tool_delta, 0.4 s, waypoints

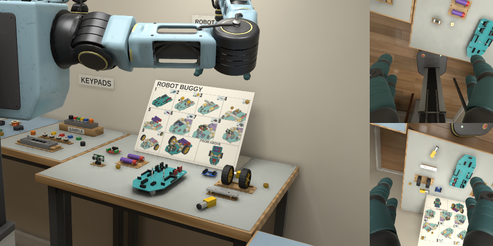R 108 150 1122, 0 100 0, -98 0 21, 112, tips 19 -66 131, 19 66 131, -19 66 131, -19 -66 131. L -324 174 1333, 0 100 0, 98 0 -21, 112, tips 19 66 131, 19 -66 131, -19 -66 131, -19 66 131. Base. Camera 534, 1 25 97, 100 -4 0

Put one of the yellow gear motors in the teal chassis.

R500499500500500500500 L500501500500500500500 B587473423
